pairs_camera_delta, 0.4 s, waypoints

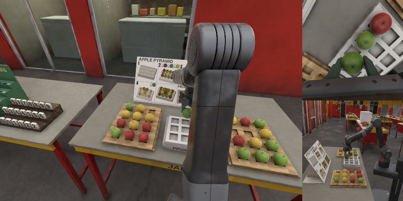R 200 72 784, 0 81 59, 55 49 -67, 55. Base. Camera 626, 0 -81 -59

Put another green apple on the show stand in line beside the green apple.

position x=-1 y=+34 z=+26 rotation rx=-0.1 ry=+0.0 rz=+0.0 grip=-3 | base forward=+0 left=+0 turn_left=+0.0
